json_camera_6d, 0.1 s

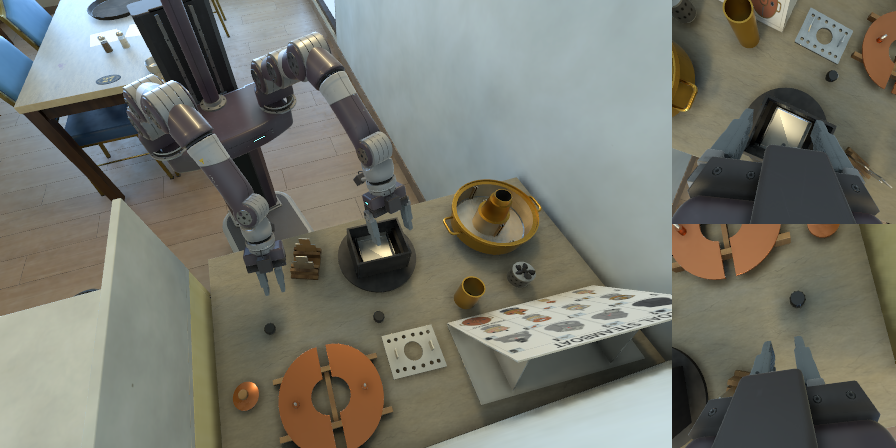R -160 165 862, 15 87 46, -98 21 -7, 30. L 144 20 847, 27 83 50, -88 42 -22, 84. Base. Camera 877, -5 -56 -83
{"right": {"position": [-0.160, 0.165, 0.862], "rotation": [0.159, 0.440, -0.884, -0.975, 0.208, -0.072], "gripper": 0.030}, "left": {"position": [0.144, 0.020, 0.847], "rotation": [0.389, 0.379, -0.840, -0.882, 0.416, -0.221], "gripper": 0.084}, "base": [0.000, 0.000, 0.000]}

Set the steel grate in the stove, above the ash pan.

{"right": {"position": [-0.160, 0.165, 0.862], "rotation": [0.159, 0.441, -0.883, -0.976, 0.208, -0.071], "gripper": 0.030}, "left": {"position": [0.144, 0.020, 0.847], "rotation": [0.390, 0.379, -0.839, -0.882, 0.415, -0.222], "gripper": 0.084}, "base": [0.033, 0.039, -0.001]}
